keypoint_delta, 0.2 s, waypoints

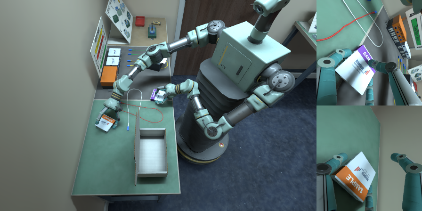R -278 883 460, -41 49 -77, -88 -43 19, 113, tips 0 -65 147, 56 33 147, -56 32 147. L 30 885 683, -79 57 22, -55 -82 16, 62, tips 0 5 145, 49 -27 148, -49 -27 148. Base. Camera 1774, 4 83 55, 100 -4 0

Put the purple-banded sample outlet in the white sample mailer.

R500501499472488507526513495t500511501i484491502m514492502 L500500500507512497491488502t500500500i493502500m507501500 B500500500
